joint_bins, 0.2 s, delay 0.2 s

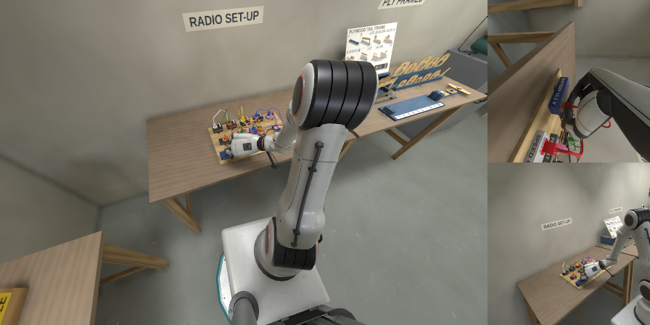R joints 20 19 133 -68 -68 -11, 588 38 52, 77 13 -62, -10 99 8, 1, tips 23 51 154, 26 83 156, 9 64 89, -15 61 79, -32 59 72. Torso joints 508. Base. Camera 11 138 715, 57 -14 -81, -25 -97 0

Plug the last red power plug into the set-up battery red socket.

122 121 136 141 145 122 0 128 128 128 128 128 128 128 128 128 128 128 128 128 128 128 128 128 128 128
